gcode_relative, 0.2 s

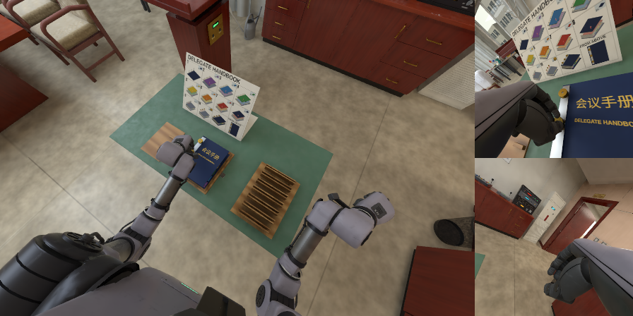R 477 -336 223, 31 -26 -91, 70 -59 41, 15, tips 15 31 125, 22 61 125, 5 62 125, -12 62 121, -31 63 110. L 422 376 87, 1 0 -100, -89 -46 -1, 7, tips 18 -38 122, 22 -59 124, 5 -61 124, -12 -41 59, -27 -38 54. Base. Camera 212 25 808, 35 17 -92, 43 -90 0

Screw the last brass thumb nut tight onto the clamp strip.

T2 G91 G1 X0.4 Y-0.9 Z-0.1 A-0.3 B0.2 C-7.9 S0.0
T2 M100 (thumb) 0.2 -2.2 -1.1
T2 M100 (middle) 0.0 1.3 -1.1
T2 M100 (ring) -0.1 -0.6 -0.9
T2 M100 (little) 0.0 -0.9 -0.9
